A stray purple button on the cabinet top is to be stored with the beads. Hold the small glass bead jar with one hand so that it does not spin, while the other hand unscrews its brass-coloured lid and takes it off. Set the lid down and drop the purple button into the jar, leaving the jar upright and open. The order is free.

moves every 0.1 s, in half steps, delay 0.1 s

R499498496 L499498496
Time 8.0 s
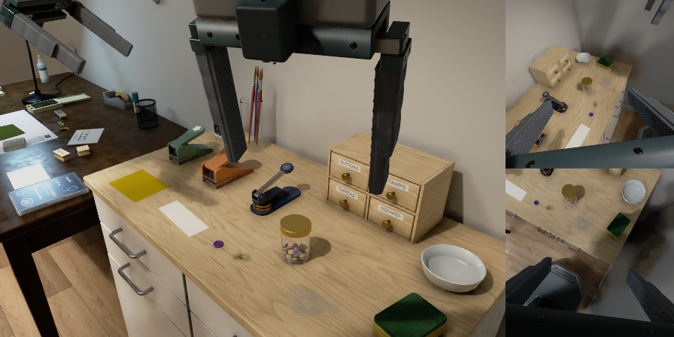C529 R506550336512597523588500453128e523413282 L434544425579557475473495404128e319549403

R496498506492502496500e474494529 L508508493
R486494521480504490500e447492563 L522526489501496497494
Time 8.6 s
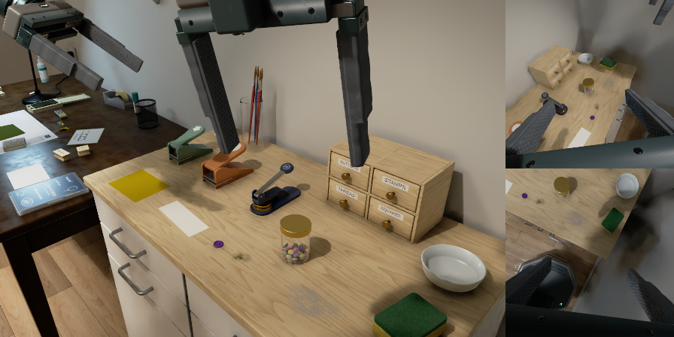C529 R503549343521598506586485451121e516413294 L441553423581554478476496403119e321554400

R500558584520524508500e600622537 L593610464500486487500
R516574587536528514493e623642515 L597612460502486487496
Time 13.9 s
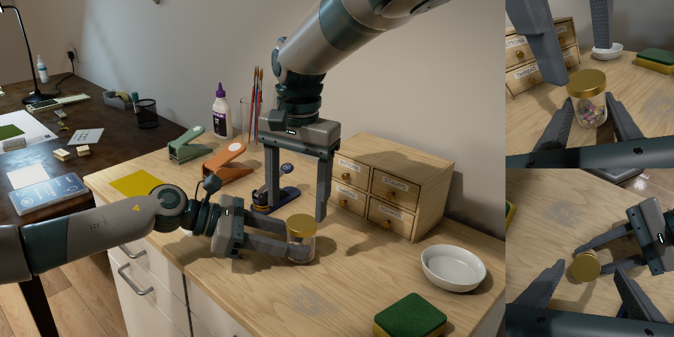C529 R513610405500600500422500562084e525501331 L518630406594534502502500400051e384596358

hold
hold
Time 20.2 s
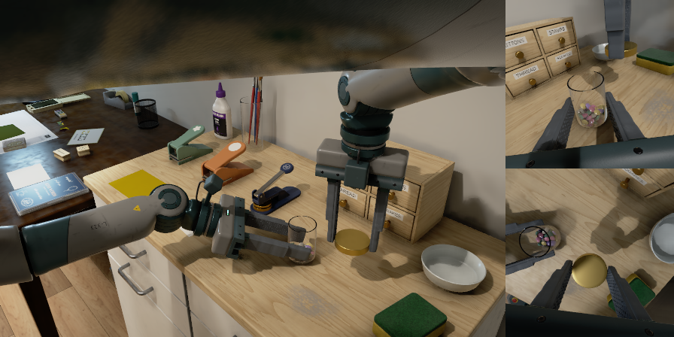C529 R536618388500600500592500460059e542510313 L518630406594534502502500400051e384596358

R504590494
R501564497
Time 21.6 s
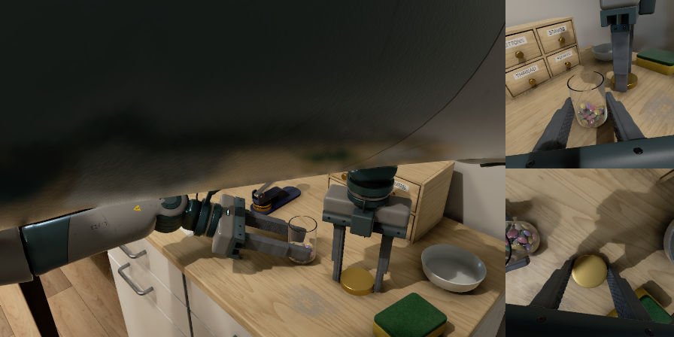C529 R538636386500600500592500460073e537523313 L518630406594534502502500400053e384596358

hold
hold
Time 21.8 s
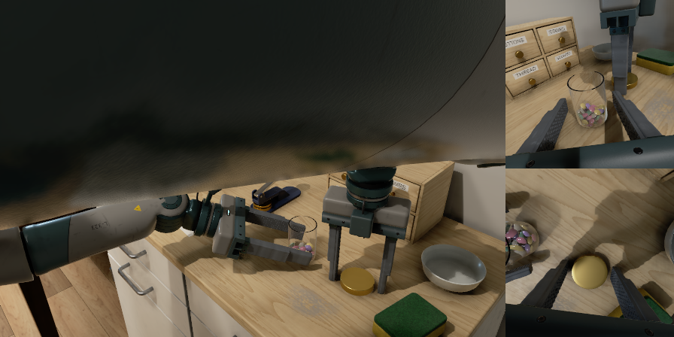C529 R538636386500600500592500460073e536524314 L518630406594534502502500400076e384596358

hold
hold
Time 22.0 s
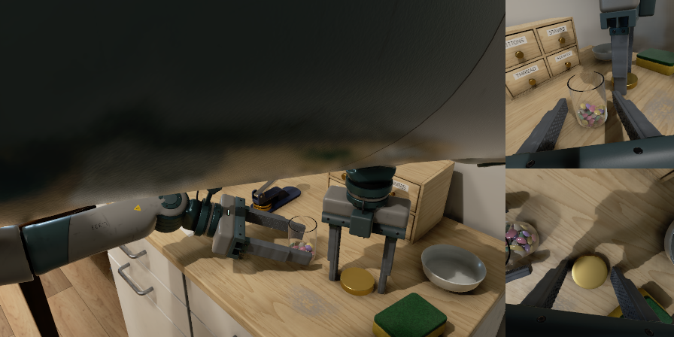C529 R538636386500600500592500460073e536524314 L518630406594534502502500400076e384596358

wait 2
R499488496 L487498498499500504500
R499478496 L469494495498498507500
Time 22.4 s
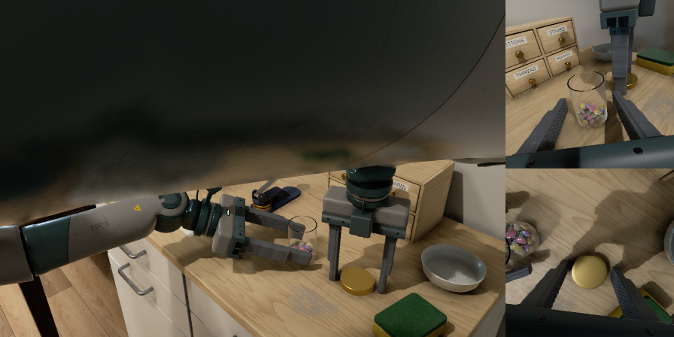C529 R538636386500600500592500460073e536523314 L518630406594534502502500400076e384596358

R501460497 L442484496497496511500
R504446499 L419470497497492516500
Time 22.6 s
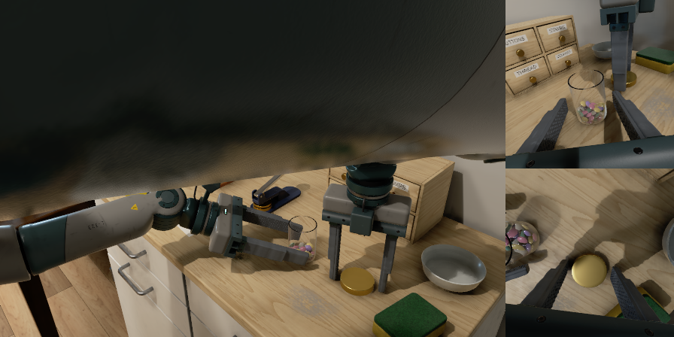C529 R538635386500600500592499460073e537523314 L516630406593536502502499400076e383596358

R519432507506500498500 L410464502496490520500
R537426511511500494500 L411466504495488523492
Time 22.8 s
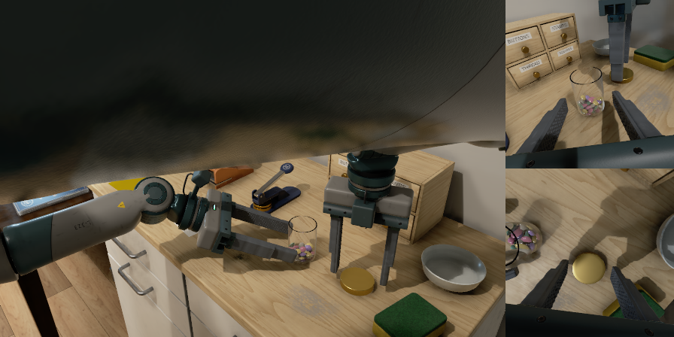C529 R539630387501600500592499460073e539520313 L509627406592540503504499400076e378596356

R556422518514500491500e530448482 L423480508494486527500
R566424523516500491500e527448481 L436492510492484534494
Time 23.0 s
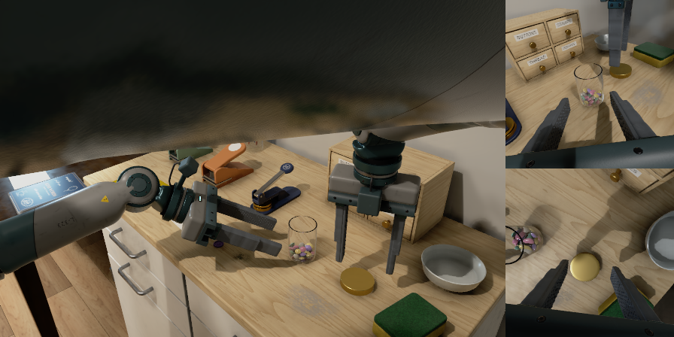C529 R542625388502600503592499460073e541516311 L502625406589546505507497400068e373597354

R566428523516500491500 L446502515491482538500
R561436520516500491500 L449510517491480543494
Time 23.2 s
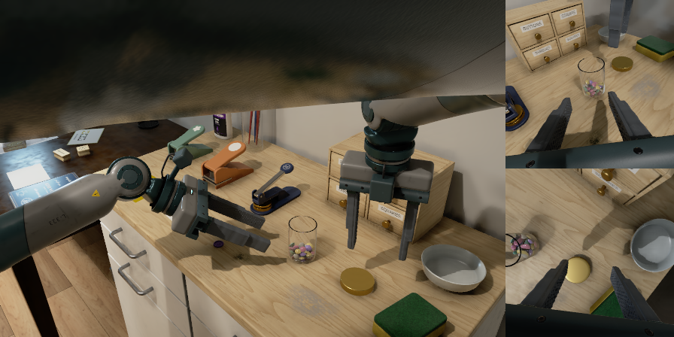C529 R549617390506599509592498460073e545510309 L496624407582556509513496401063e372597351

R549448516512500492500 L449512518489478545500e547502495
R538458513510500493500 L449512518489478545494
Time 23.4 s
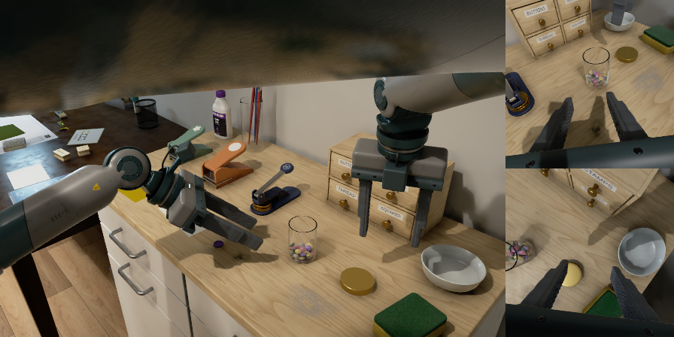C529 R553613392508599512592497460073e547507307 L492626409575566511519495402057e375597351

R521472508 L449510518489478545500
L447510517489478545494
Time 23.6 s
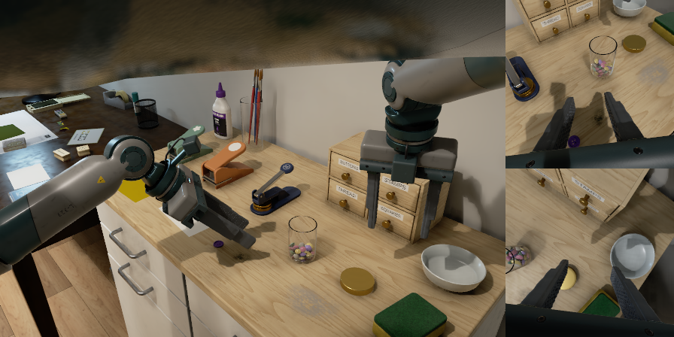C529 R555611393509599514592497460073e547506307 L490626410568572513524495403051e377598350

L447510517489478545500e536490545
L447508517489478544494e516482581
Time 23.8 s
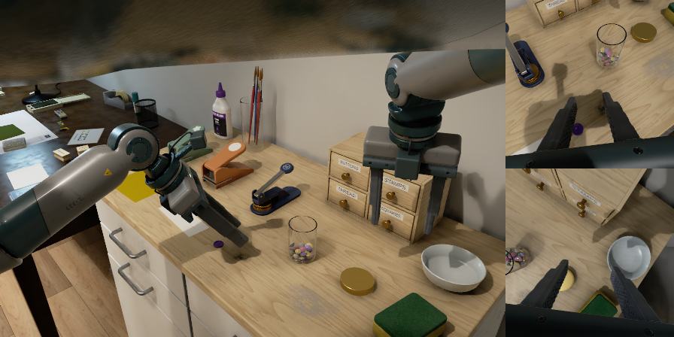C529 R556610393510598515592497460073e547505306 L485627411558580515530495405045e380597352

R499498498 L449508517491480543500e502476604
L448506515491480543500e503472606
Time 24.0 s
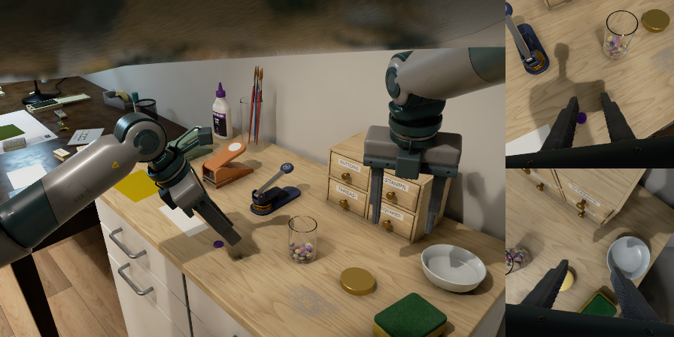C529 R556610393510598515592497460073e547505306 L482628413547587515536496407039e382596356

L459504511493484532500e507476580
L475500506496490520500
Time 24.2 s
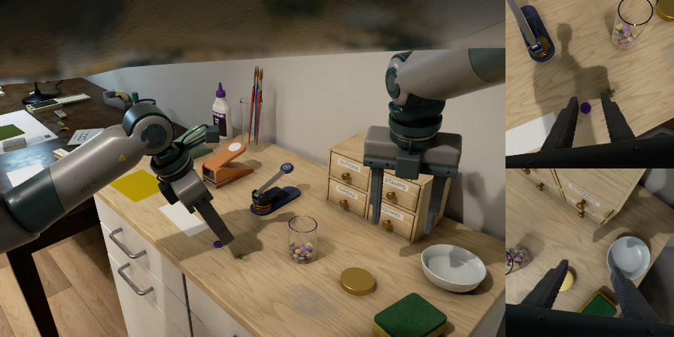C529 R556610393510598515592497460073e547505306 L477629414534593516543499410039e382593368

R499498496
hold
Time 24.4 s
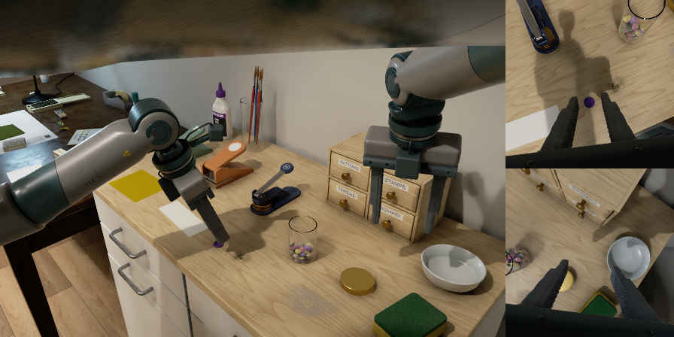C529 R556610393510598515592497460073e547505306 L476629415531594515544500410039e382593369

hold
hold
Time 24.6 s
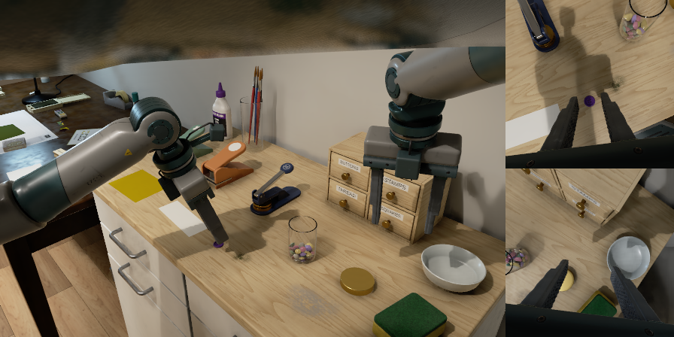C529 R556610393510598515592497460073e547505306 L476629415530594515545500410039e382593370

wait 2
R497498499
hold
R497498499
hold
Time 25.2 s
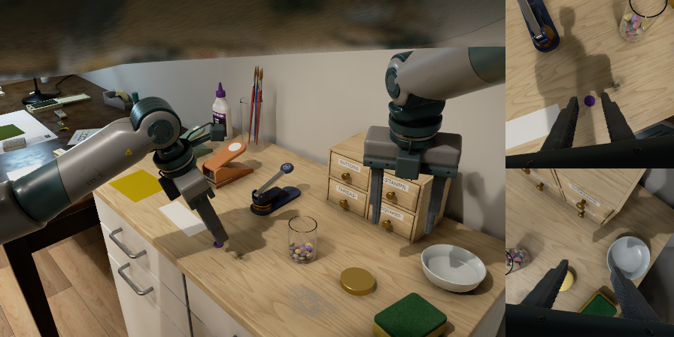C529 R556610393510598515592497460073e547505306 L476629415530594515544500410039e382593370

hold
L503508501
L504516505e497494518
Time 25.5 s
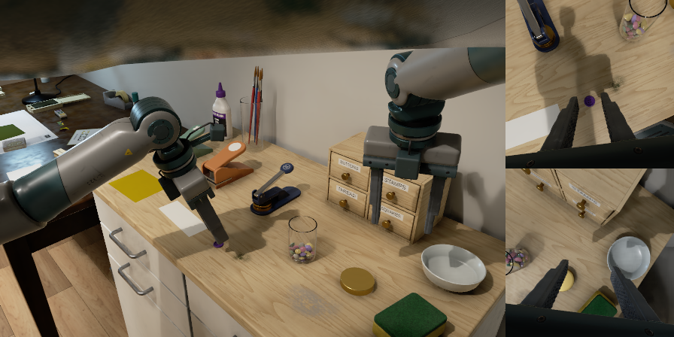C529 R556610393510598515592497460073e547505306 L476629415530594515544500410039e382593370

L506524506e495492525
L506526506e493490530
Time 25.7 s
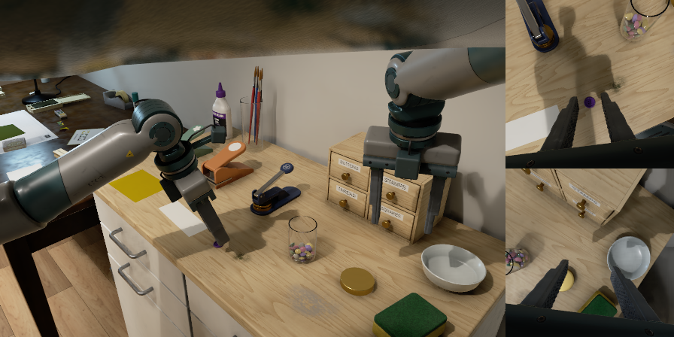C529 R556610393510598515592497460073e547505306 L476631415530594515544500410039e382592370

L506526504e492490526
L503522503500500500494e491490524
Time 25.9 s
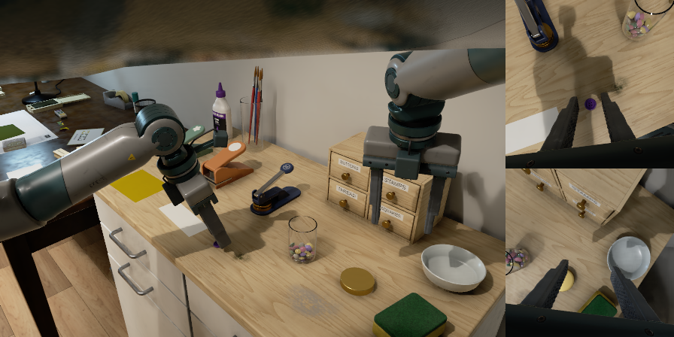C529 R556610393510598515592497460073e547505306 L477633416530594515544500410039e381592372

L500514500e489490525
L499508498e491490524
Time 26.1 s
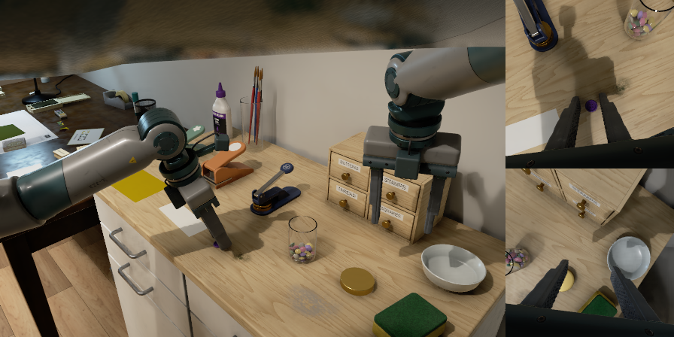C529 R556610393510598515592497460073e547505306 L477635416530594515545501410033e380591374

hold
hold
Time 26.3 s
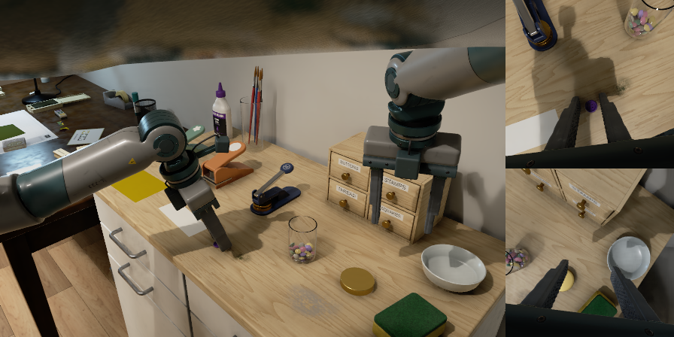C529 R556610393510598515592497460073e547505306 L477635416530594515545500410033e379590376

hold
L499502498500500500467
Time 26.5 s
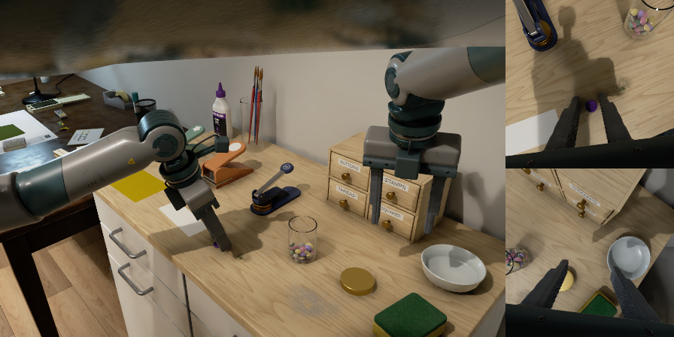C529 R556610393510598515592497460073e547505306 L477635416530594515544500410033e379590377

hold
hold
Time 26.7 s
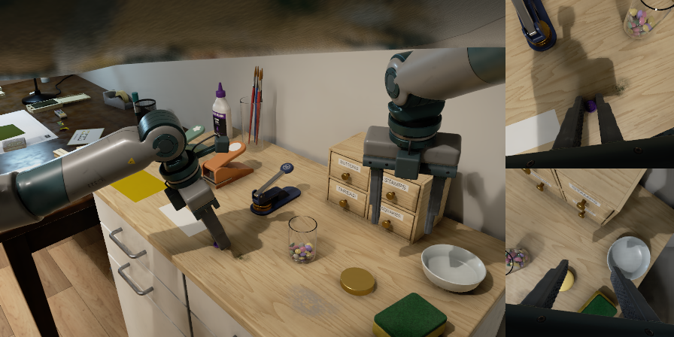C529 R556610393510598515592497460073e547505306 L477635416530594515544500410020e379590377

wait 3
L499486498e499492521
L504470499e499482542
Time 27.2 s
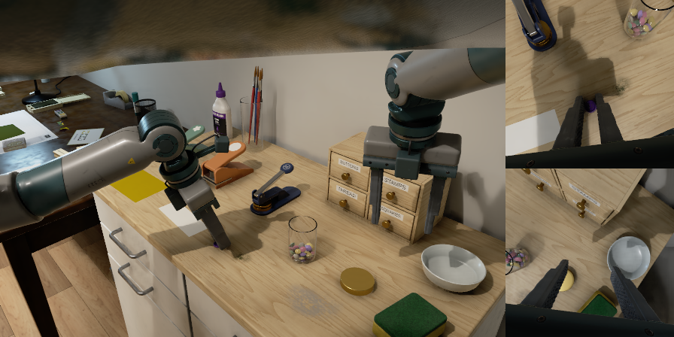C529 R556610393510598515592497460073e547505306 L477635416530594515544500410020e379590377

L520444496e509468566
L537422490e529456583
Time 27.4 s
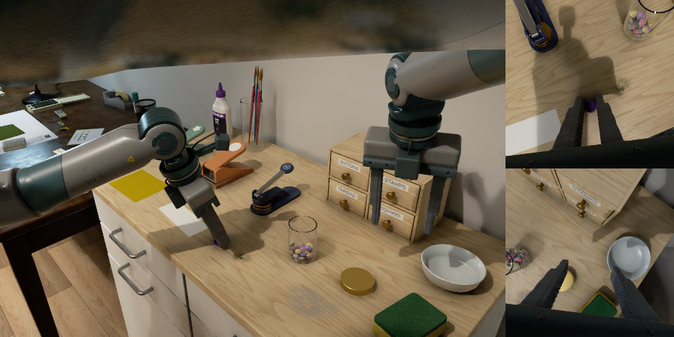C529 R556610393510598515592497460073e547505306 L477633416530594516545501411020e378589379

L556404486e551442599
L574394480e570430608
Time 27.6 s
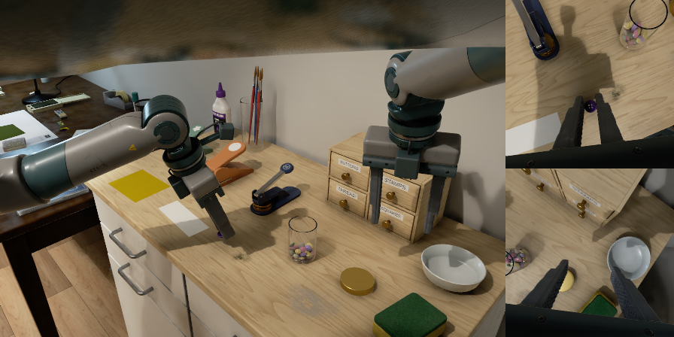C529 R556610393510598515592497460073e547505306 L481627415530594516545501411020e379586385

L595404476498498501500e593420605
L613424472e612424581
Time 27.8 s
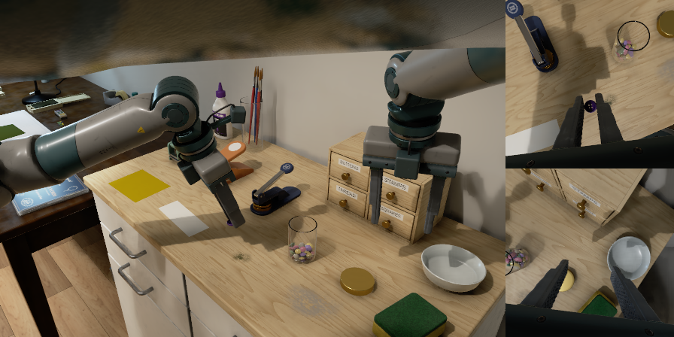C529 R556610393510598515592497460073e547505306 L489617414530594516545501411020e387578398

L624454468e623430557
L629476469e626448525
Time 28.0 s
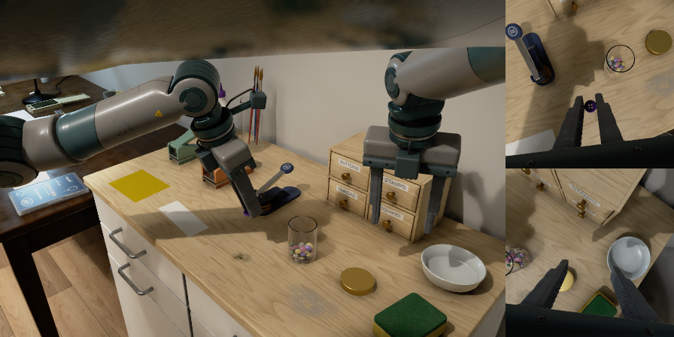C529 R556610393510598515592497460073e547505306 L498613411529594515545500411020e397573403

L617492473499498498500
L597502475
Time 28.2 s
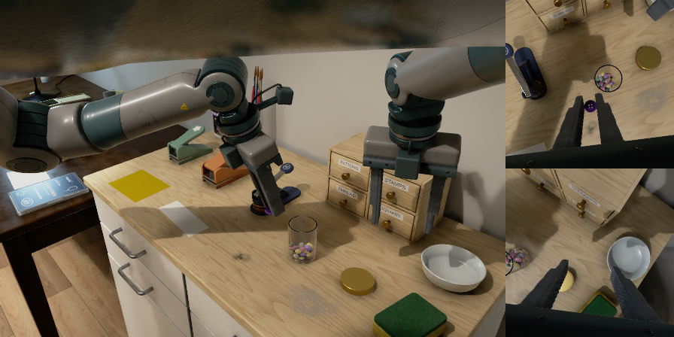C529 R556610393510598515592497460073e547505306 L506612410529594515546500411020e402570404

L565512481
L538520488
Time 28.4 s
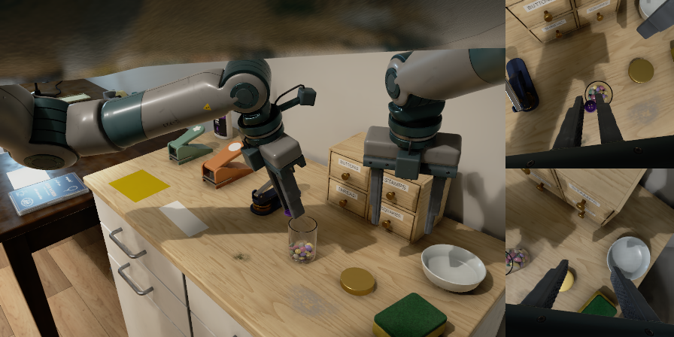C529 R556610393510598515592497460073e547505306 L514612408529594515546500411020e410568403

R497498499 L517518494
hold
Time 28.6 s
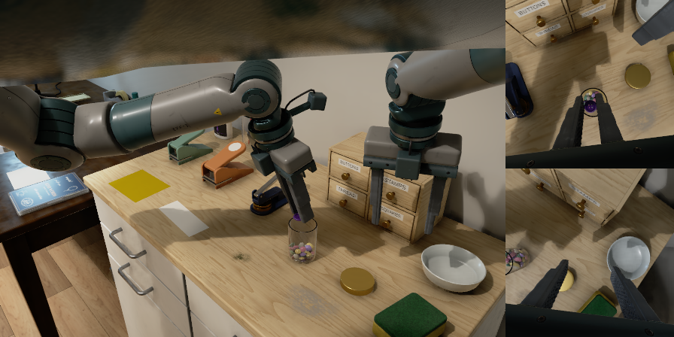C529 R556610393510598515592497460073e548505306 L517614407529594515546500411020e413568402

hold
hold
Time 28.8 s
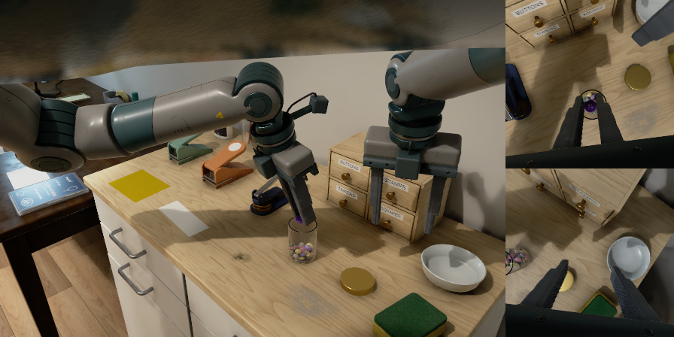C529 R556610393510598515592497460073e547505306 L517615407530594515546500411020e414569401

hold
L499498498500500500513
hold
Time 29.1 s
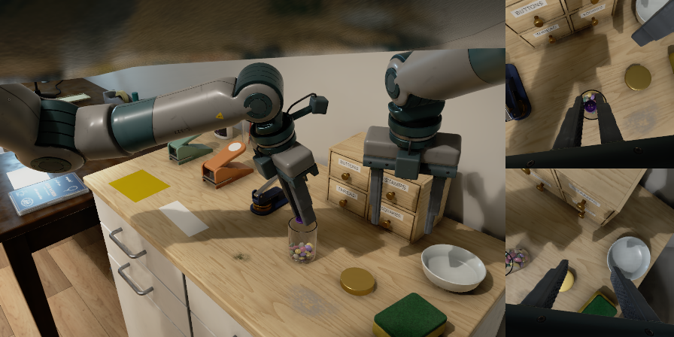C529 R556610393510598515592497460073e547505306 L517615407530594515546500411020e414569401

hold
hold
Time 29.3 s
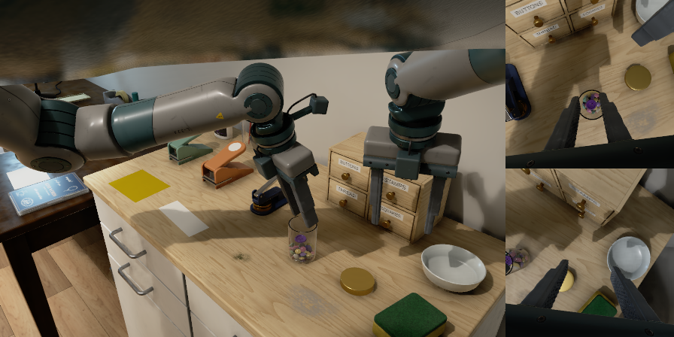C529 R556610393510598515592497460073e547505306 L517615407530594515546500411033e414569401

hold
hold
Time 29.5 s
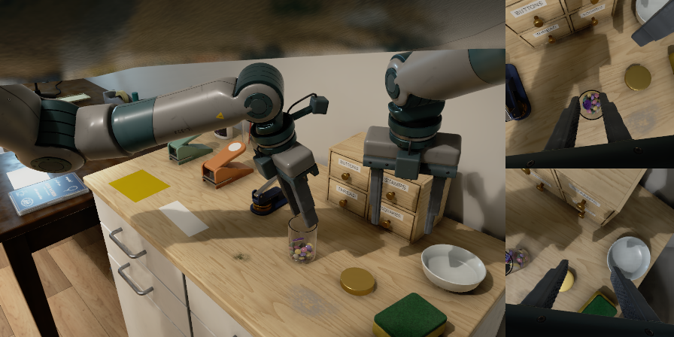C529 R556610393510598515592497460073e547505306 L517615407530594515546500411033e414569401

hold
hold
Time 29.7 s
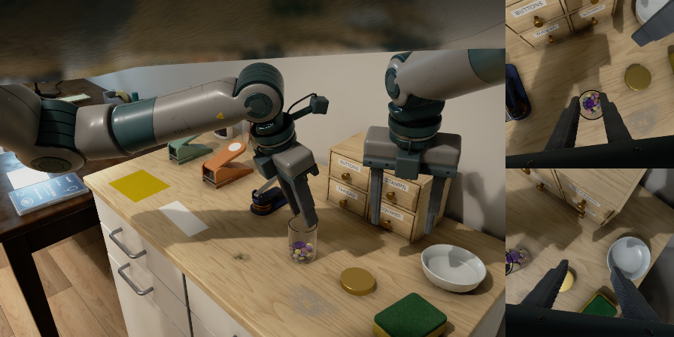C529 R556610393510598515592497460073e547505306 L517615407530594515546500411033e414569401

L497494499
L496482499
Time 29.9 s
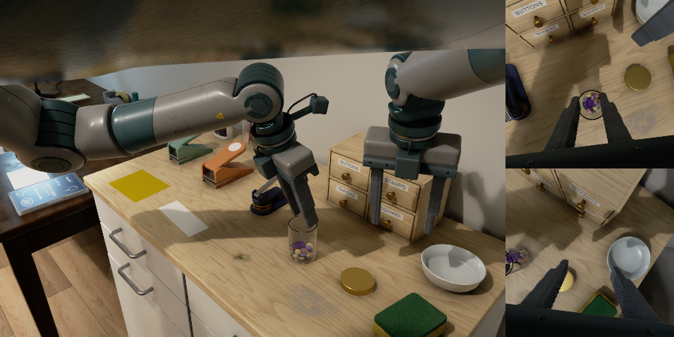C529 R556610393510598515592497460073e547505306 L517615407530594515546500411033e414569401

L489466504500500500515
L468444512e484474537
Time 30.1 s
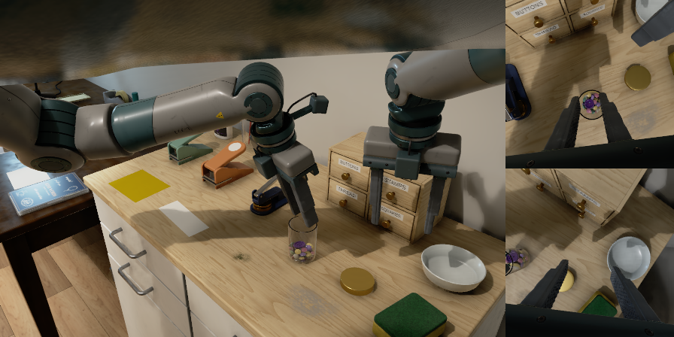C529 R556610393510598515592497460073e547505306 L517615407530594515546500411033e414569401

L447430524500500500518e464460558
L426420532e447458565
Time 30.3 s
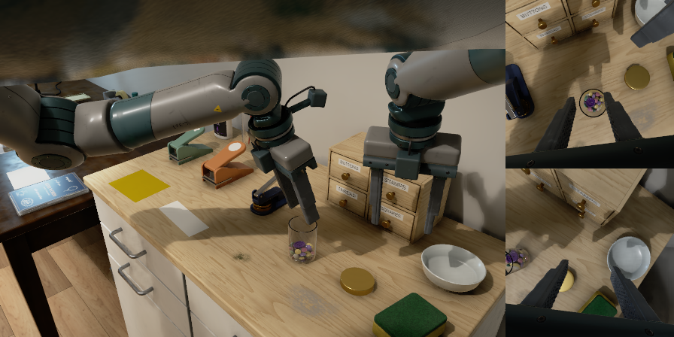C529 R556610393510598515592497460073e547505306 L516611408530594515546500411048e413567403

L417422535500500500507e441462559
L426430530
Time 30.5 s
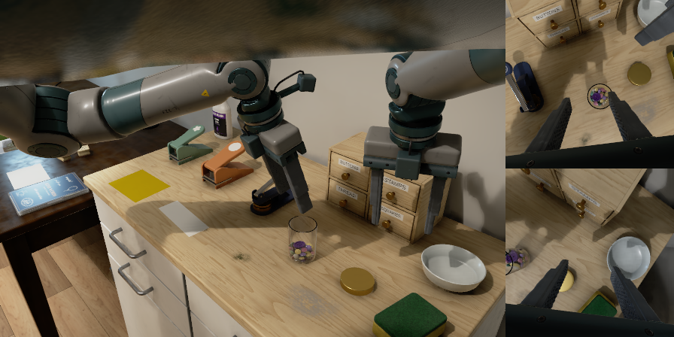C529 R556610393510598515592497460073e547505306 L509604411530594516546500411070e406563410

L440444523
L463466514
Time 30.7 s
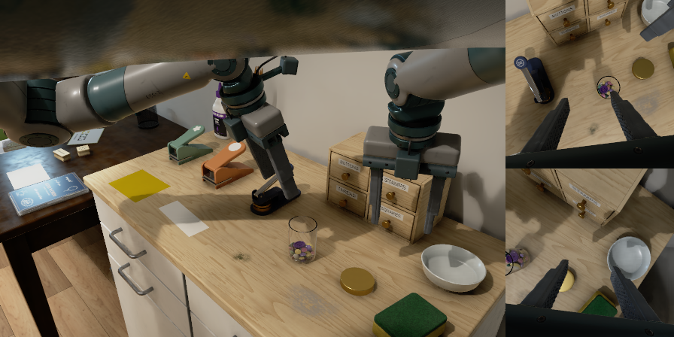C529 R556610393510598515592497460073e547505306 L505599413530594516546500411070e403562412

L481482506501500502500
hold
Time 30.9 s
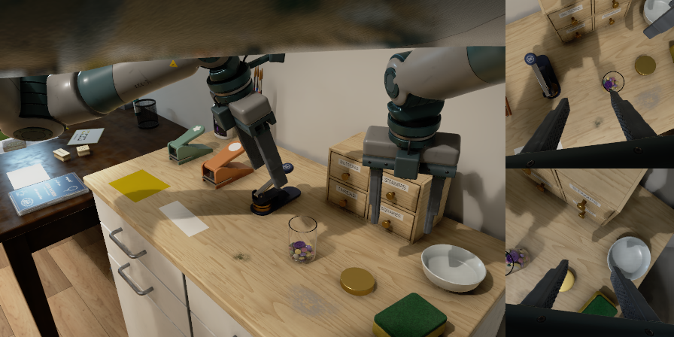C529 R556610393510598515592497460073e547505306 L501596415531594516546500411070e400560414

L497496499
hold
